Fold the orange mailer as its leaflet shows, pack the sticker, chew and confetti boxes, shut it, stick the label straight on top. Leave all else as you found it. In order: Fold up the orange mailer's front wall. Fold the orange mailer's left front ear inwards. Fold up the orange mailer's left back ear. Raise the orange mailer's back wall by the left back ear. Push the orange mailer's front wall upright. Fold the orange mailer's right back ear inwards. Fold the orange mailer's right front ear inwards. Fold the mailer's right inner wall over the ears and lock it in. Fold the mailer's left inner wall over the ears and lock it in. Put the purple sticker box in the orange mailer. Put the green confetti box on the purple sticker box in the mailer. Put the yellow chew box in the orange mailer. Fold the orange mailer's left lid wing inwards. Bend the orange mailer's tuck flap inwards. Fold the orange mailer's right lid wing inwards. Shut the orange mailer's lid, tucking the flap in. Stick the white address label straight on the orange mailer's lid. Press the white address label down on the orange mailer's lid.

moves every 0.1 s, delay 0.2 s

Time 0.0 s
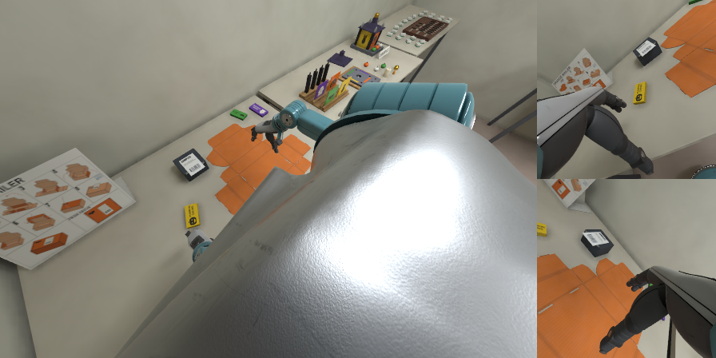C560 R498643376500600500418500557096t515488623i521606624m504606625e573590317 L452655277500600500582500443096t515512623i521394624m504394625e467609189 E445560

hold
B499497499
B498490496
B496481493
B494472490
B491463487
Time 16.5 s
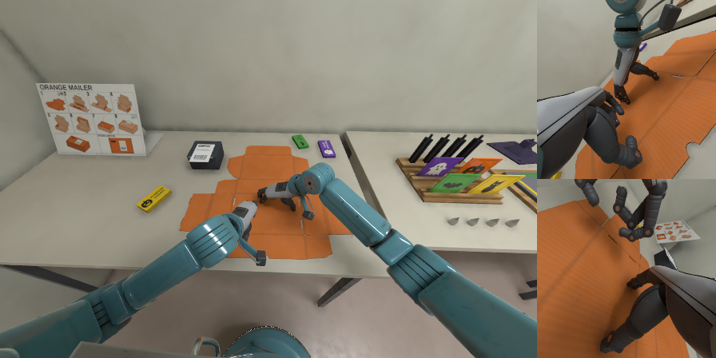C547 R510630341505598518405499531096t515488622i520605624m504611624e576592274 L489618314503599513478513403028t514482606i516422607m506456574e420605259 E505547

Ri504498501m502491502 L498514534499492500500
Rm501491502 L499517526500495500500
Ri504498501m501490502 L499516518
Rt504506501m501489502 L500510510
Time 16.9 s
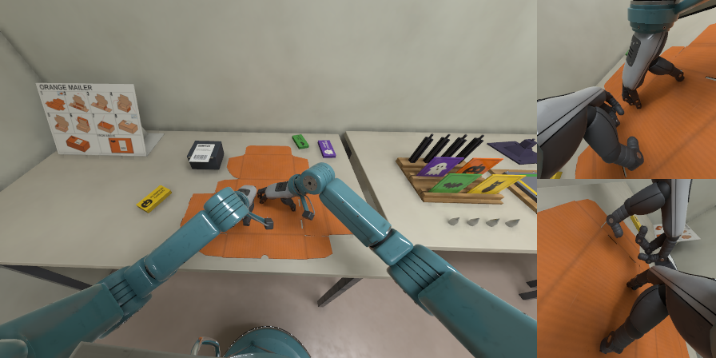C547 R510630341505598518405499531096t515488622i520605625m505609624e576592274 L488621330501600508492508401030t516485607i516422607m506456574e428604267 E505547

Rm501488502
hold
Rm501488503 L500498497
Rm500487503 L500489485
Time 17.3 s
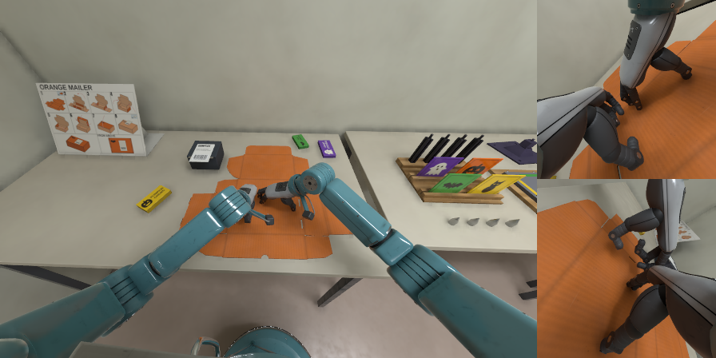C547 R510629341505598518405499531096t515488622i521605625m505608624e576592274 L488624334500600509493509401030t516485607i516422607m506456574e428604267 E505547

L500481472
Rm500487502 L499481463e496504491
Rm501486502 L498485461500502500500e492503490
L494487472500507500500
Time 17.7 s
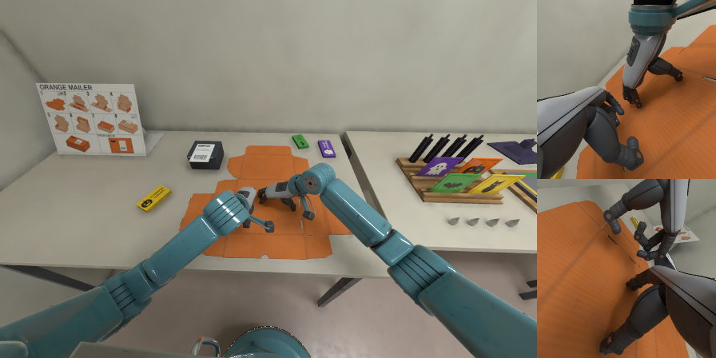C547 R510629341504598519405498530096t515487622i522604625m504607625e576592274 L488618325501600509493509401030t516485607i516422607m506456574e428605266 E505547

L490487484499512500500
Rm501486502 L487486491499515501500
Rm501486502 L487486493499515501500
L492491496499509500500
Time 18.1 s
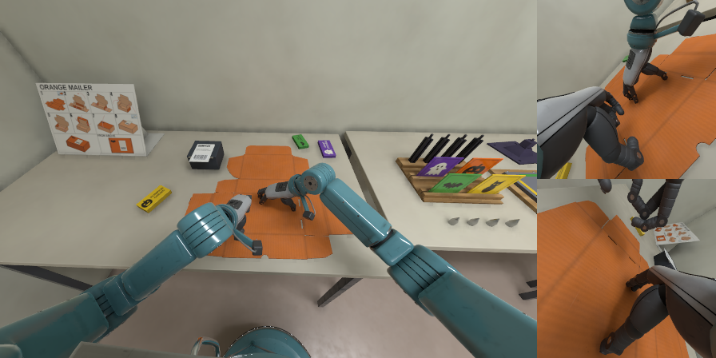C547 R509629341504598519405498530096t515487622i522604625m504606625e576592274 L485612314502600509480510402030t516485607i516422607m506456574e422604262 E505547

Ri501499501
Rm501487501
Rt505506502
hold
Ri501500500
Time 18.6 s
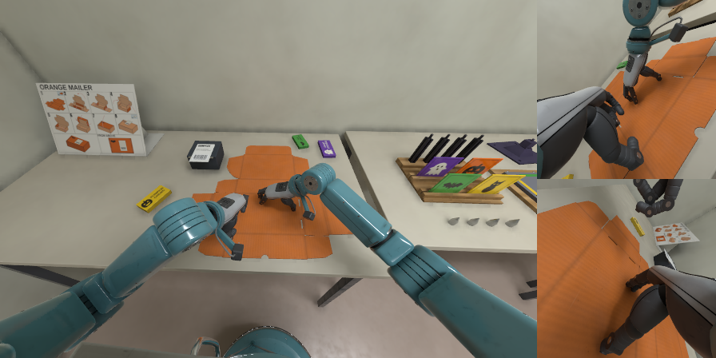C547 R509629341504598519405498530096t514487622i522604625m504604625e576592274 L482608312503600509470509405030t516485607i516422607m506456574e416602263 E505547

Rm501491502 L500502503500501500500
Ri501501500
Rm501492502
hold
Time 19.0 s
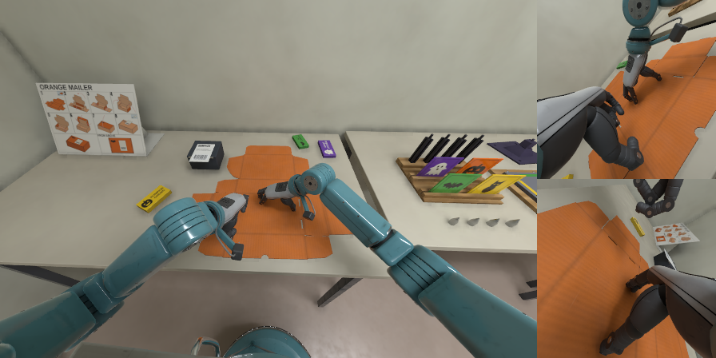C547 R509629341504598519405498530096t514486622i522603625m504602625e576592274 L482609312503600509469509405030t516485607i516422607m506456574e416602263 E505547

Rt506506501i500501499m500493502
hold
Ri500501500
Rm501493502 L500501502
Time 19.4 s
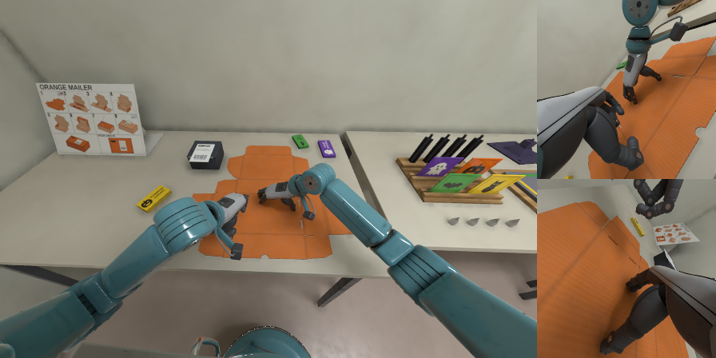C547 R509629341504598519405498530096t514487622i521605624m504603625e576592274 L482609312503600509469509405030t516485607i516422607m506456574e415602263 E505547

hold
Ri500499500m501494502
hold
Rt507506501
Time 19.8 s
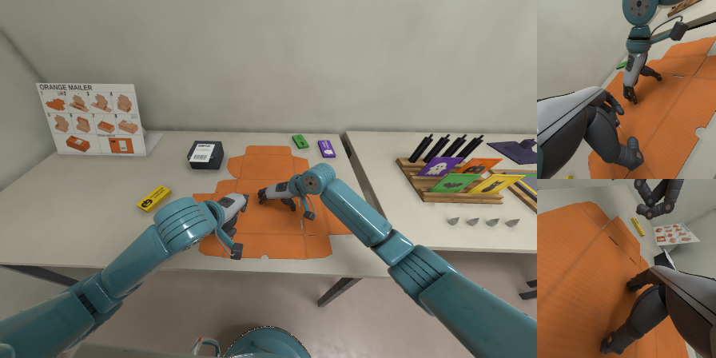C547 R510629341504598519404498530096t514488622i521605624m504603625e576592274 L482609312503600509469509405030t516485607i516422607m506456574e415602263 E505547

Rm501495502
hold
Ri500498500m501495502
Rm501495502
Ri500498501
Ri500496502m501496502
hold
Ri500496501 L500502501
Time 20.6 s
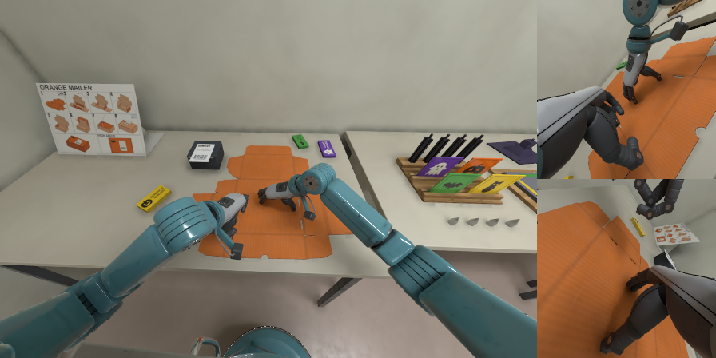C547 R510629341504598519404498529096t515488622i521604624m504604625e576592274 L482609312503600509469509405030t516485607i516422607m506456574e415602263 E505547

Rt507505502 L505512491499501500500
Ri500496501m501497502 L513526477499502500500
Ri499495501 L516535472499503501500
Ri499495501 L515537474499503501500
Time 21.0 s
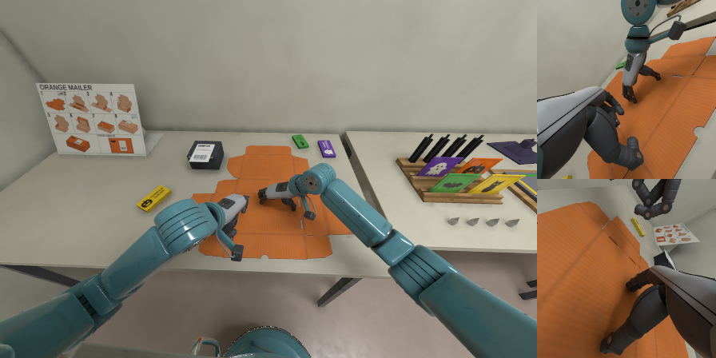C547 R510629341503598519404498529096t515488622i521603625m504603626e576592274 L483611311503600508468509406030t516485607i516422607m506456574e415603261 E505547

Ri499494501m501499501 L510536484499502500500
Rt508506501i500493501 L504533494
Rm501500500 L501527501
Ri500492502 L500521503
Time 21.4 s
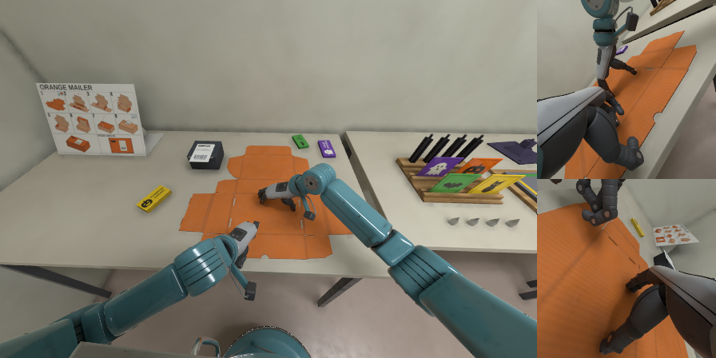C547 R509629341503598519404497529096t515487622i521601625m504602626e576592274 L489626300502600507465507407030t516485607i516422607m506456574e415606250 E505547

Ri500490502m501501500 L500513503
Ri500488503
Ri500487503
Rt507505501
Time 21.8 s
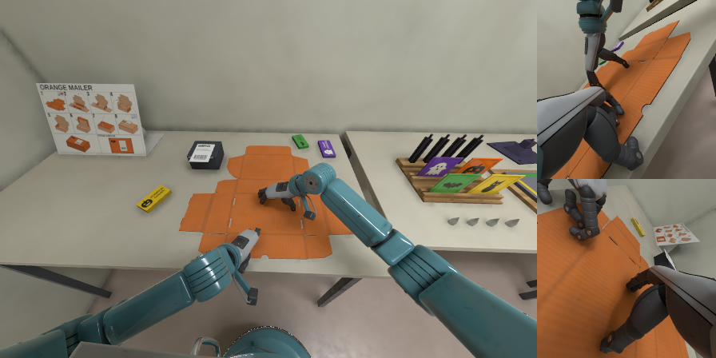C547 R510629341504598519404498529096t515488622i520602625m504604626e576592274 L489633300503600507465508407030t515484607i516422607m506456574e413606247 E505547

Ri501487503m501501500
hold
Rt507505501 Lt501501501
Rm501502500
Rt506505501 Lt502501501
hold
hold
Ri502488502 Lt502502500
Rt506505501
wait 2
Rt505505501m500501499 Lt501502501
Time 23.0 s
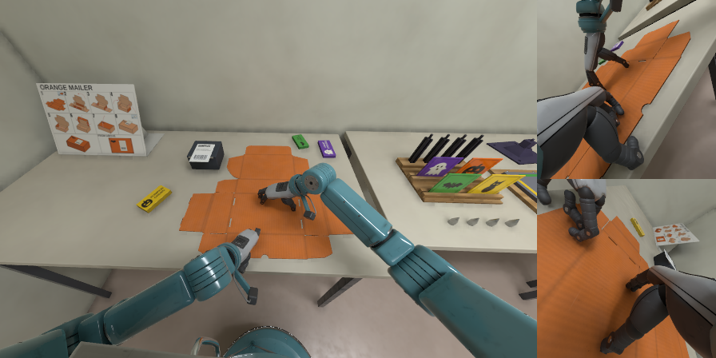C547 R510629341503598518405497530096t514488622i520601625m505605626e576592274 L489633300502600507465507407030t516484607i516422607m506456574e414606247 E505547

Rm499501499
L500505503
R503520497m499499500 L499505507
L499504510e497497507
R503521497498499498500 L499505513e497497508
R503521496 L499505514e499498506
R504521496497498497500t505506501i503488502 L498505514e500499505
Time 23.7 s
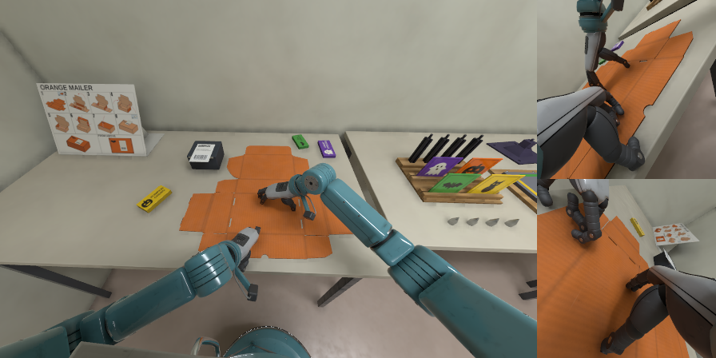C547 R510629341503598518405497530096t514488622i520601625m504605625e576592274 L489633302502600507465507407032t517486607i516422607m506456574e414606249 E505547

R504520496 L498505513t499498499
R503520496497498498500i505487503 L499506511501500500500t497496499
Ri505486503 L499503510503500499500t496494499
L499499510507500498500t495493498
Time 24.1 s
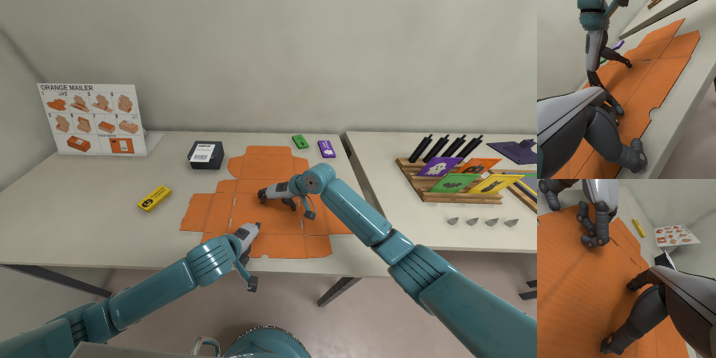C547 R510630341503598519404498528096t514488622i519602625m504605625e576592274 L489633305503600505464506407036t520490608i516422607m506456574e414605252 E505547

Ri506487503 L498492509509500498500t494492498
L499486508509500497500t494491497
L499479511506497498500t494491496
Ri507488502 L499474516502494499500t495490496
